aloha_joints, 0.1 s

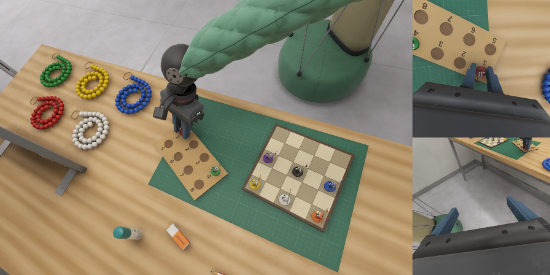R joints 42 27 -24 118 -83 89 -36, 654 -40 144, -12 85 -52, 98 20 9, 110. L joints -56 134 32 88 -85 49 64, 916 515 21, 33 18 -93, 47 -88 0, 25. Torso joints 522. Camera 847 858 607, 2 -45 -89, -92 34 -19
[-0.969, 2.342, 0.550, 1.532, -1.485, 0.856, 1.113, 0.22, 0.730, 0.473, -0.418, 2.060, -1.454, 1.545, -0.636, 1.00, 0.522]

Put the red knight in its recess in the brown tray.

[-0.952, 2.346, 0.521, 1.563, -1.564, 0.815, 1.190, 0.36, 0.730, 0.473, -0.419, 2.059, -1.454, 1.546, -0.637, 1.00, 0.522]
